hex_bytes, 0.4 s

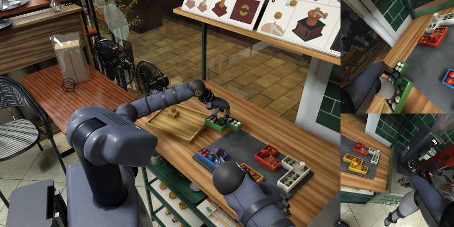R 188 671 438, 0 100 0, 95 0 31, 96, tips 15 -12 123, 21 106 124, 4 106 125, -13 107 122, -28 104 102. L 176 819 1011, 2 100 3, -97 2 -24, 7, tips 15 -34 124, 24 -56 126, 6 -56 126, -10 -43 56, -22 -42 51. Base. Camera 1761, -4 60 80, 100 7 0

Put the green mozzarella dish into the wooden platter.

8008008008008008000008008008008008008008008008008008008008008008003A9B2882083F7BF6B9FFF800800800800800800800800800800800800800800800800800800
